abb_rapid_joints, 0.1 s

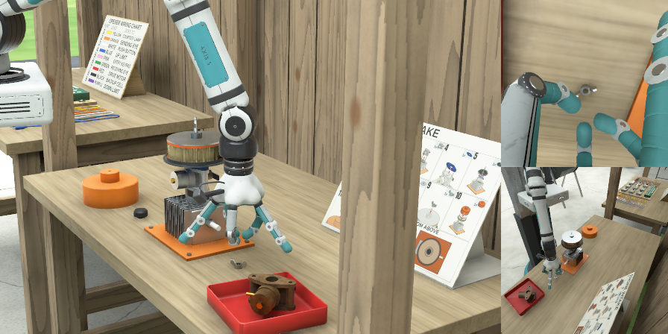R joints 28 54 103 0 23 -84, 507 -234 799, 0 0 -100, 55 84 0, 22, tips 0 -20 130, 108 -35 134, 11 15 131, -11 15 131, -109 -35 133. Torso joints 762. Base. Camera 31 -1671 1395, 32 91 -28, 94 -33 0
MoveAbsJ [27.7,53.5,103.1,0.0,23.4,-84.4], vmax, fine, tool0;
g_MoveTo 22.0;
Set_thumb [0.0,-20.2,130.4];
Set_index [107.7,-35.0,133.8];
Set_middle [11.0,14.9,130.8];
Set_ring [-10.9,14.6,130.8];
Set_little [-108.6,-35.5,133.1];
Set_torso [761.6];
Set_base [0.0,0.0,0.0];

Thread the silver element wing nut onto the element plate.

MoveAbsJ [27.7,53.5,103.1,0.0,23.3,-84.3], vmax, fine, tool0;
g_MoveTo 25.8;
Set_thumb [0.0,-21.4,131.9];
Set_index [112.1,-36.5,129.9];
Set_middle [12.5,17.6,132.3];
Set_ring [-12.4,17.4,132.3];
Set_little [-112.6,-36.4,130.0];
Set_base [-0.1,0.1,0.0];
